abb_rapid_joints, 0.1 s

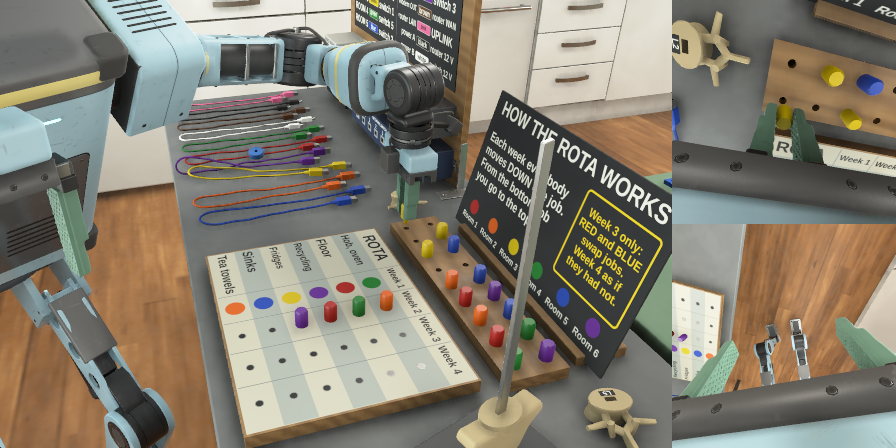R joints 151 27 -94 94 -64 97 -113, 492 -108 1043, 0 0 -100, 0 -100 0, 110. L joints -1 77 34 110 80 -95 73, 370 541 800, 0 0 -100, 87 -49 0, 18. Torso joints 322. Base. Camera 917 -196 1307, -60 62 -51, 72 69 -1
T_ROB_R: MoveAbsJ [151.4,27.3,-94.5,94.1,-63.9,96.9,-112.6], vmax, fine, tool0;
T_ROB_R: g_MoveTo 110.0;
T_ROB_L: MoveAbsJ [-0.6,76.5,34.5,110.5,79.8,-94.6,73.1], vmax, fine, tool0;
T_ROB_L: g_MoveTo 17.7;
Set_torso [322.0];
Set_base [0.0,0.0,0.0];

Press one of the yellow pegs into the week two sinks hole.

T_ROB_L: MoveAbsJ [1.2,79.0,35.1,114.6,83.0,-97.0,78.6], vmax, fine, tool0;
T_ROB_L: g_MoveTo 0.5;
Set_base [0.0,0.1,0.0];
